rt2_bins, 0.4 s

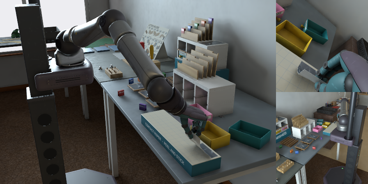R 370 -595 131, 11 0 -99, 99 2 11, 0, tips 15 40 124, 24 51 125, 7 51 126, -10 42 56, -22 41 51. Base. Camera -104 -1332 630, 33 87 -36, 93 -36 -3

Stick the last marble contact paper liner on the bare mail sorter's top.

0 148 134 178 129 108 128 255 128 128 128 128 128 128 128 128 128 128 128 128 128 128 128 128 128 128
